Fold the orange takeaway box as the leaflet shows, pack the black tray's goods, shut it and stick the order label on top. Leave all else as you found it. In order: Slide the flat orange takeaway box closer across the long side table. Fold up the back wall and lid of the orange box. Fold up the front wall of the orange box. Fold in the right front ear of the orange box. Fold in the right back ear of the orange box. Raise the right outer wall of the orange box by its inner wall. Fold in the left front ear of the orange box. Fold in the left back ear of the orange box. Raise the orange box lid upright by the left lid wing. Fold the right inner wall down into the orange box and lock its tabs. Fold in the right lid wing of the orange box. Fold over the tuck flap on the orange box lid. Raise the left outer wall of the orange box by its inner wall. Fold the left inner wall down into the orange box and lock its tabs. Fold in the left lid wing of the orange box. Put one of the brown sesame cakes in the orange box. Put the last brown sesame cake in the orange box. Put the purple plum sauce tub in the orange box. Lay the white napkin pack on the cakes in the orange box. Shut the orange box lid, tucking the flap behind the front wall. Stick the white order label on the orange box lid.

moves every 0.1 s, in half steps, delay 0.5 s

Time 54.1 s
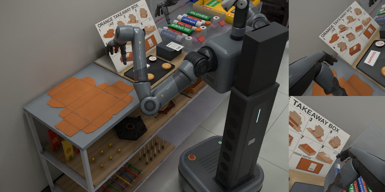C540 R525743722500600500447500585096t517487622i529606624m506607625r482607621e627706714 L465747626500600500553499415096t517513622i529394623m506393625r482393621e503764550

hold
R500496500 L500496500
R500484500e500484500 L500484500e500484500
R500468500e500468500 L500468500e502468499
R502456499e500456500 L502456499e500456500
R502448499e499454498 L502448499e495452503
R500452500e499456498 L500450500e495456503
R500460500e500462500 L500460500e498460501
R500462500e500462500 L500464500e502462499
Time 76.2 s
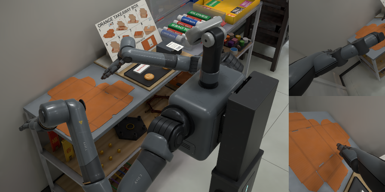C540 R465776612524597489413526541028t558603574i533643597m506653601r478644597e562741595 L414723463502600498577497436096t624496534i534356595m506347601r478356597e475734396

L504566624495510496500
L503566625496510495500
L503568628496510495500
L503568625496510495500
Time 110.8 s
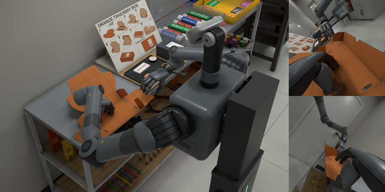C540 R505791606458585468432447449075t517501623i528592624m506592625r483592621e611732596 L449793564499600501437500422050t517487623i527420625m506420624r484420621e452740461

R473440489504494495500 Li500496501
R464442491504494495500t500504501
R457446490504494495500
R450450490504492495500t498505501 Lt499503499
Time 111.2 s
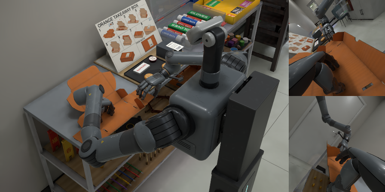C540 R500792600459585468433447448075t517500623i528592624m506592625r483592621e609734596 L449793564499600501437500422050t517486624i527420625m506420624r484420621e452740461

R447458484504492495500 Li500496500
R442462481504494495500t498504500
R444466475504494495500
R446472472504494495500
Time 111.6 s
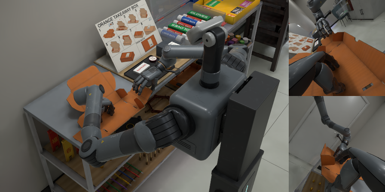C540 R496780597463587469433452444077t518498623i528592624m506592625r483592621e607728600 L449793564499600501437500422050t517487624i527420625m506420624r484420621e452740461

R450482467506494495500e454490510
R454492465506496495500e458490508
R461496468504500495500t500501500 Lt500502500
R471500473501500498500 Lt500502501
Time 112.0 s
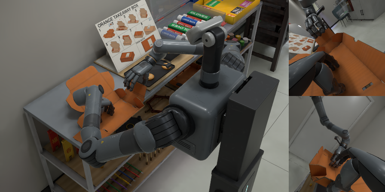C540 R485771594468590470434456439074t517501624i528592624m506592625r483592621e598726603 L448793564500600502437501422051t517487623i527420625m506420624r484420621e452740461

R484500485 Li500497500
R496496499500500500500
R511486516501502498500 Lt500502500i500498500
R522476527502506497500t501501500
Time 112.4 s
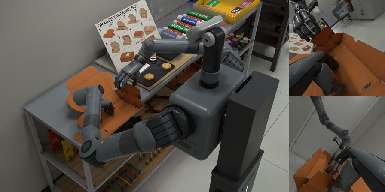C540 R475766587473592472435461434073t516502624i528592624m506592625r483592621e588724606 L448793564500600502438501422051t517487623i527419625m506420624r484420621e452740461

R520468523508516489500
R512466514516524482500
R505476506514518485500 Lt500501500
Rt500499500
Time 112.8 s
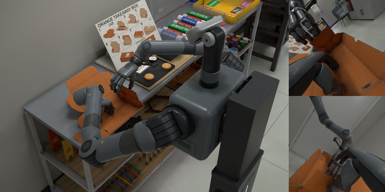C540 R471765583474593473435463434074t516502623i528592624m506592625r483592621e585724606 L448793564499600501437500422051t517487624i527419625m506420624r484420621e452740461

hold
Lt500501501i500499501
hold
hold
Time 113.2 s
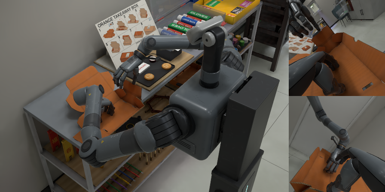C540 R476759587479596482425472440073t517502623i528592624m506592625r483592621e591716607 L449793564499600501437500422051t517488623i527420624m506420624r484420621e452740461

R496502502
R495504504 Li500499500
Lt499500500
R496502502 L499522494
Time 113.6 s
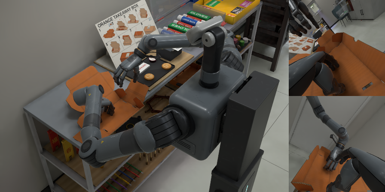C540 R476758588481597485423476441074t517501623i528592624m506592625r483592621e591714608 L448793564499600501437501422051t517487624i527420625m506420624r484420621e452740461

hold
hold
R508512486503520490500
R519520469506540482500
R524520458507548480500
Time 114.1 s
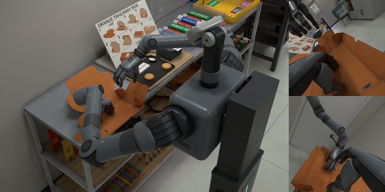C540 R476758588481597485423475441074t517501623i528592624m506592625r483592621e591715608 L448793564499600501437500422051t517487624i527420625m506420624r484420621e452740461

R524520458506548482500
R523524460506548482500
R519526465506550482500 Li500500499
R511528473502550481500 Lt500499500
R505534481496548482500
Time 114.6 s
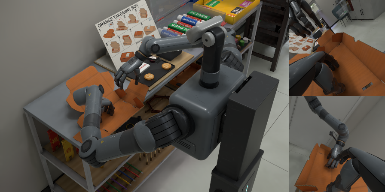C540 R478760585486598490414483453074t517501623i528592624m506592625r483592621e594711608 L448793564499600501437500422051t517487624i527420625m506420624r484420621e452740461

R500540487492548484500 Li500501501
R497544490492548484500e468536496
R498548493491546483500 Lt501499500
R495552496491542483500
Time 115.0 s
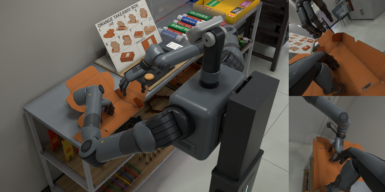C540 R485765576498600498401497487074t517501623i528592624m506592625r483592621e596712607 L448793564499600501438500422051t517487624i527419625m506420624r484420621e452740461

R496560499492530487500
R493564502494520488500
R488550509496512492500
R481530515498506496500 Li500501500
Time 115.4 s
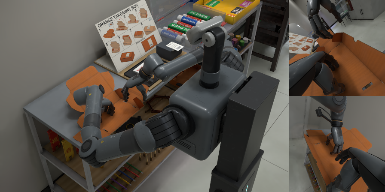C540 R486773572509599492403510523074t517501623i528592624m506592625r483592621e589721606 L449793564499600501437500422051t516487624i527420624m506420624r484420621e452740461

R474516521 Lt501498500
R474510521
R479512517
R486514512 Lt502498500
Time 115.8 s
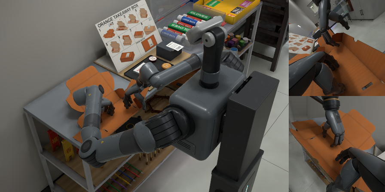C540 R486785571517597483413523545074t517501623i528592624m506592625r483592621e583729604 L449793564499600501437501422051t516487623i527420625m506420624r484420621e452740461

R492512507
Rt500505501 Li500502500
Rm500503500
Rt500506501
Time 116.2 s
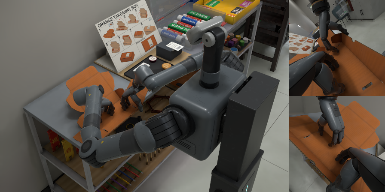C540 R481789575518597482415525547076t517500623i528592624m506592625r483592621e580731603 L449793564499600501437501422051t516487623i527420625m506420624r484420621e452740461

Rm500504500
Rt500505501m500505501
R500512503 Li500503501
R500518503m500506501
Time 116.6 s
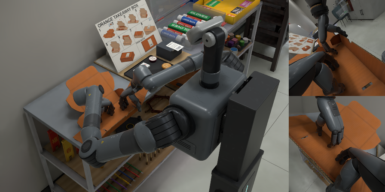C540 R480790576518597482415524547077t517498623i528592624m506590624r483592621e579732603 L449793564499600501437501422051t516487623i527419625m506420624r484420621e452740461

R500520503 Lt502497501
R500522503m500508501
hold
Rm500510501 Lt502498500
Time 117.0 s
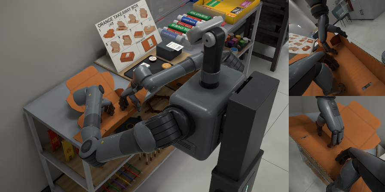C540 R480790576518597483415524547074t517501624i528592624m506590624r483592621e579732603 L449793564499600501437501422051t516487623i527419624m506420624r484420621e452740461

Rt499502500
Rt499501500m500511502 Li500503499
Ri500502501m500512502 L498520496
R500522503m500513502 L498504496
